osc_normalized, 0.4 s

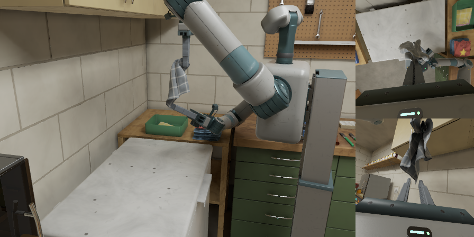R 496 70 308, 57 67 47, 76 -65 0, 28. L 451 57 506, 0 1 -100, 19 -98 -1, 2. Base. Camera -35 1243 665, 38 -87 -30, -91 -40 1

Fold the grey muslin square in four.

[0.044, 0.068, 0.039, 0.000, 0.000, 0.000, 0.56, -0.032, -0.005, 0.001, 0.000, 0.000, 0.000, 1.00, 0.000, 0.000, 0.000]
